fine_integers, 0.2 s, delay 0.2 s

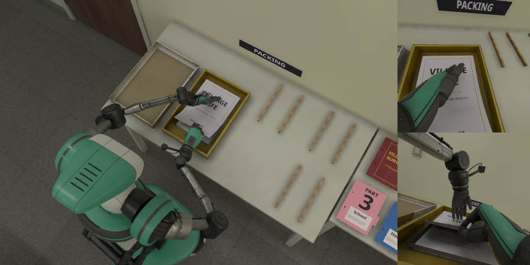R 518 26 824, 62 41 -67, 76 -7 65, 0, tips 15 40 125, 17 53 126, 6 45 63, -10 43 56, -22 42 51. L 622 -7 824, -16 -64 -75, -89 -25 40, 30, tips 56 -104 75, 27 -145 95, 5 -154 102, -17 -145 97, -40 -122 85. Base. Camera 34 -567 2639, 24 28 -93, 63 -78 -7
51754,2641,82409,18295,19970,11669,0,1514,4016,12502,1657,5290,12599,611,4480,6283,-969,4293,5587,-2198,4154,5093,62233,-716,82424,20388,-13499,3110,3049,5564,-10379,7465,2657,-14498,9545,464,-15358,10232,-1672,-14547,9690,-3960,-12245,8504,0,0,0

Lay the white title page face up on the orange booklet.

51678,2618,81577,18828,20307,11155,963,1510,2697,12395,1458,6804,12602,611,4179,7232,-965,3960,6336,-2104,3826,5717,62237,-705,82290,20377,-13434,3060,3011,5562,-10385,7458,2653,-14522,9543,469,-15363,10224,-2081,-14556,9721,-3967,-12246,8501,3,13,2
